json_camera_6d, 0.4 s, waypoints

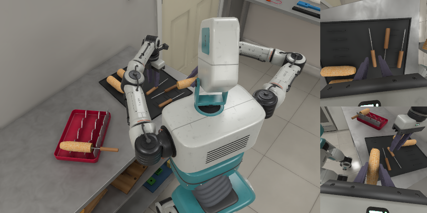R 159 -126 1491, -65 66 36, -34 -69 64, 40. L -36 -129 1573, 1 68 73, 73 50 -47, 36. Base. Camera 1134, -2 -68 -73
{"right": {"position": [0.159, -0.126, 1.491], "rotation": [-0.675, -0.296, -0.676, -0.339, -0.689, 0.641], "gripper": 0.040}, "left": {"position": [-0.036, -0.129, 1.573], "rotation": [0.686, -0.540, 0.488, 0.727, 0.496, -0.474], "gripper": 0.036}, "base": [0.000, 0.000, 0.000]}

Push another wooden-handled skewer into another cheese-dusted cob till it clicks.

{"right": {"position": [0.159, -0.127, 1.491], "rotation": [-0.675, -0.296, -0.676, -0.339, -0.689, 0.641], "gripper": 0.036}, "left": {"position": [-0.036, -0.122, 1.581], "rotation": [0.684, -0.542, 0.488, 0.729, 0.496, -0.472], "gripper": 0.036}, "base": [0.000, 0.000, 0.000]}
